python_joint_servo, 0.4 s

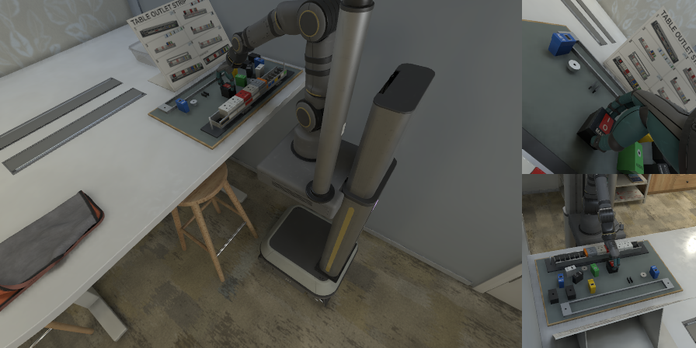R joints 18 -3 12 124 11 23 -15, 468 -22 1053, 0 0 -100, 100 -1 0, 41, tips 13 12 105, 18 65 105, 4 66 105. Torso joints 585. Base. Camera -225 619 1607, 42 -48 -77, -80 -60 -6
arm.servo_j([0.322, -0.056, 0.206, 2.157, 0.187, 0.403, -0.256])
arm.gripper.move(0.041)
arm.move_thumb(0.013, 0.012, 0.105)
arm.move_index(0.018, 0.065, 0.105)
arm.move_middle(0.004, 0.066, 0.105)
torso.move(0.585)
base.move(0.000, 0.000, 0.000)

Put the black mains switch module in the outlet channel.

arm.servo_j([0.325, -0.117, 0.204, 2.074, 0.167, 0.546, -0.224])
arm.gripper.move(0.025)
arm.move_thumb(0.014, 0.030, 0.102)
arm.move_index(0.017, 0.054, 0.103)
arm.move_middle(0.004, 0.059, 0.104)
